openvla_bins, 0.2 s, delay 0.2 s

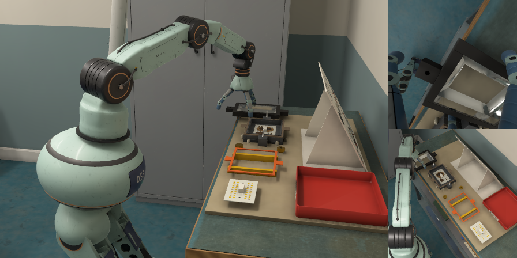R 198 -80 1966, 0 94 33, 98 7 -19, 142, tips 0 -94 139, 83 47 138, -83 48 138. Base. Camera 617, 1 -94 -33

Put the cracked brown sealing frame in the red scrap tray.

128 111 121 128 126 127 255 128 122 122 132 131 123 123 131 123 128 128 128
